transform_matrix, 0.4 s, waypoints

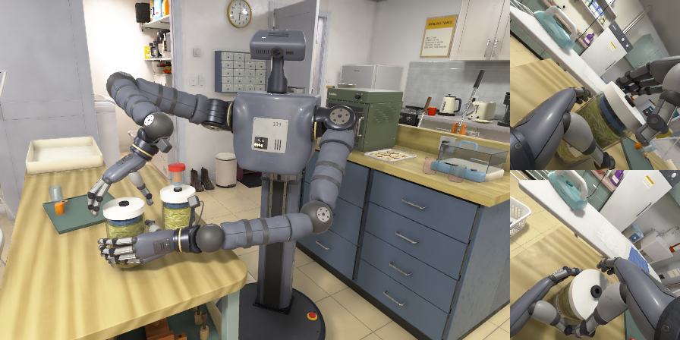R 559 -249 159, 1 0 -100, 78 -62 1, 96, tips 15 -19 120, 21 112 120, 4 113 122, -13 113 118, -28 109 99. L 561 -247 88, -25 -96 -8, -97 25 1, 96, tips 15 20 119, 21 -114 119, 4 -115 121, -12 -115 117, -28 -111 98. Base. Camera 1146 287 502, -91 -29 -31, -32 95 4
right matrix: 0.620 0.785 0.006 0.559 0.785 -0.620 -0.003 -0.249 0.002 0.006 -1.000 0.159; gripper: 0.096; thumb: 0.015 -0.019 0.120; index: 0.021 0.112 0.120; middle: 0.004 0.113 0.122; ring: -0.013 0.113 0.118; little: -0.028 0.109 0.099
left matrix: -0.010 -0.968 -0.252 0.561 -0.083 0.252 -0.964 -0.247 0.996 0.011 -0.083 0.088; gripper: 0.096; thumb: 0.015 0.020 0.119; index: 0.021 -0.114 0.119; middle: 0.004 -0.115 0.121; ring: -0.012 -0.115 0.117; little: -0.028 -0.111 0.098
base: 0.000 0.000 0.000

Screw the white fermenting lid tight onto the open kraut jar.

right matrix: 0.622 0.783 0.005 0.560 0.783 -0.622 -0.003 -0.249 0.001 0.006 -1.000 0.157; thumb: 0.015 -0.018 0.120; middle: 0.004 0.112 0.122; little: -0.029 0.110 0.098
left matrix: -0.007 -0.968 -0.252 0.560 -0.074 0.252 -0.965 -0.247 0.997 0.012 -0.073 0.088; middle: 0.004 -0.114 0.121; ring: -0.013 -0.115 0.117; little: -0.029 -0.112 0.097
base: 0.000 0.000 -0.001
